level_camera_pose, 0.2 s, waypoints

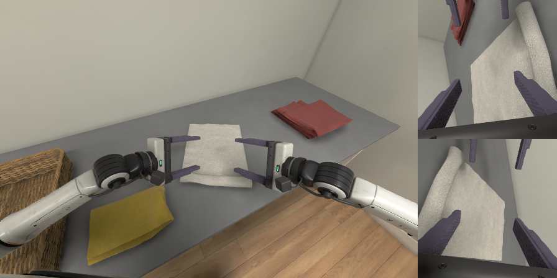R 105 415 323, -62 47 62, 2 -79 62, 95. L -47 415 335, 66 47 58, -2 79 -62, 96. Base. Head 6 46. Camera 1325, 0 72 70, 100 0 0
R526604331438547562502421562095 L488604334566547558498579438096 B500500500 E500500

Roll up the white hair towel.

R528604326444558560503429571090 L486604329560558556498571429091
